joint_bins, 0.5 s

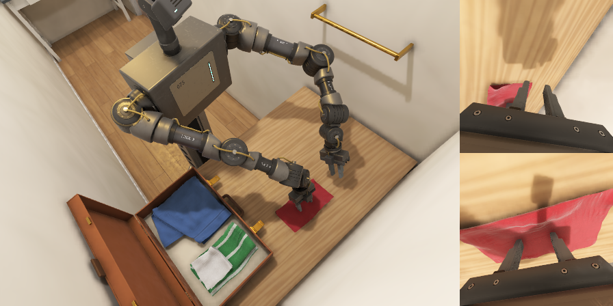R joints 64 -20 -77 10 -49 -34 114, 657 18 797, 32 -6 -95, 18 98 0, 55. L joints 71 30 -94 74 -38 -18 30, 692 197 866, 49 -25 -83, 87 2 50, 29. Torso joints 810. Base. Camera 749 -359 1927, -41 28 -87, 74 66 -14

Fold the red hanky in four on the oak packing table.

124 126 152 119 144 115 99 127 128 127 128 127 128 129 128 67 128 128 128 128
